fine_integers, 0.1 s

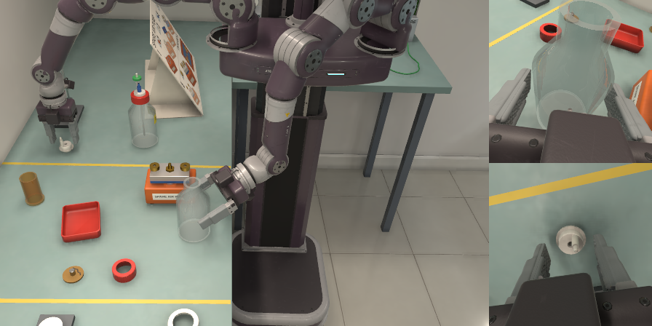R 69 -675 43, 0 1 -100, 1 -100 -1, 56. L 376 -264 75, 44 -82 -38, -88 -47 0, 94. Base. Camera 1201 -173 888, -78 2 -63, -1 100 4
6864,-67542,4274,-31292,-134,45,5600,37596,-26400,7516,18991,-11376,12783,9400,0,0,0

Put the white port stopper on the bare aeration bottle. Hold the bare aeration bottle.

6902,-67454,2733,-31317,-130,61,5600,38549,-28083,7216,19021,-11388,12764,9400,-3,0,0
